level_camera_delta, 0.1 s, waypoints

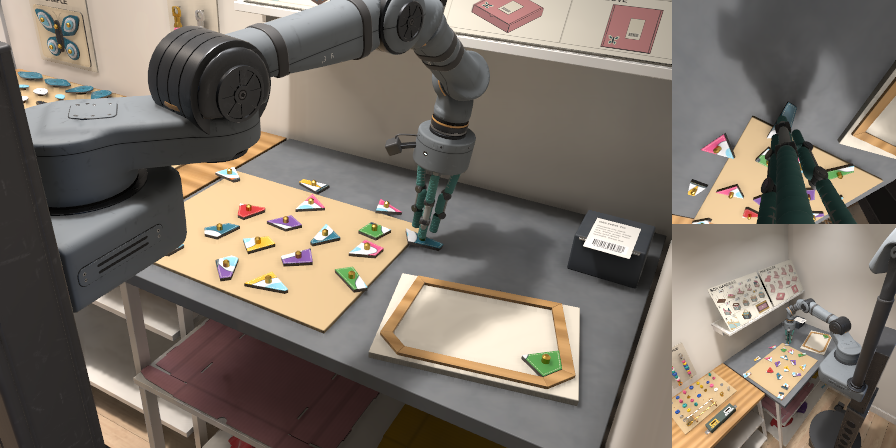R 177 622 1061, -11 99 6, 67 12 -73, 24. Base. Camera 666, 1 50 86, 100 -1 0

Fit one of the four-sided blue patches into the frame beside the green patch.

R500510500 B500500500
